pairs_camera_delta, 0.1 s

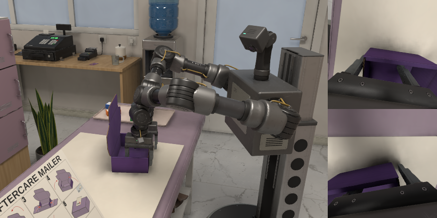R -87 175 1549, -1 92 39, 100 2 -3, 86. L -103 219 1367, -3 94 34, -99 -6 8, 86. Base. Camera 736, 1 -93 -36

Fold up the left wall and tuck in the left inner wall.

R: position x=-1 y=+9 z=+10 rotation rx=+1.8 ry=+2.2 rz=-1.5 grip=+1 | L: position x=-2 y=+24 z=-14 rotation rx=-2.7 ry=-3.1 rz=-2.3 grip=-1 | base forward=+0 left=+0 turn_left=+0.0
